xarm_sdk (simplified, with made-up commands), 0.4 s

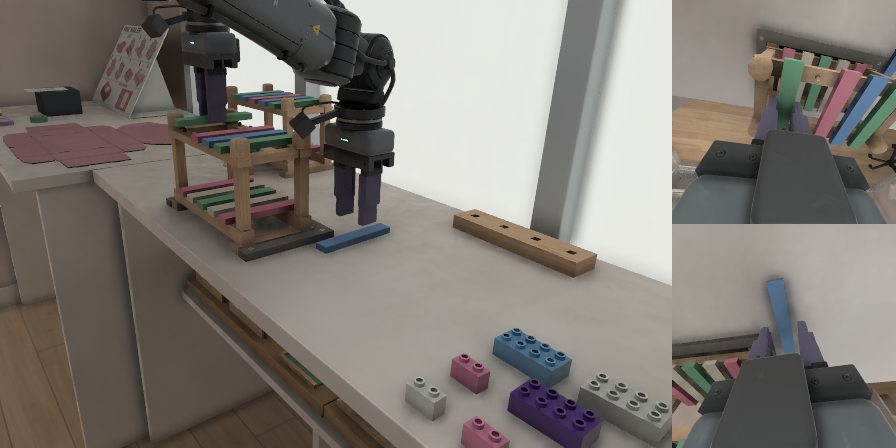R 335 -166 47, 0 0 -100, 4 -100 0, 38. L 232 75 161, 0 0 -100, 0 -100 0, 21. Base. Camera -133 -715 308, 58 73 -36, 79 -61 2
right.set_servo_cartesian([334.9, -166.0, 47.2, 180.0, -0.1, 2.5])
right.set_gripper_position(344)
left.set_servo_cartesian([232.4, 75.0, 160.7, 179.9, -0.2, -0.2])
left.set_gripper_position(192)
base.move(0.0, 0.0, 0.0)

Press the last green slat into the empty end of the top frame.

right.set_servo_cartesian([334.5, -165.0, 47.2, 180.1, -0.2, 2.5])
left.set_servo_cartesian([231.9, 76.3, 158.6, 179.9, -0.2, -0.2])
left.set_gripper_position(2)
base.move(0.0, 0.1, 0.0)
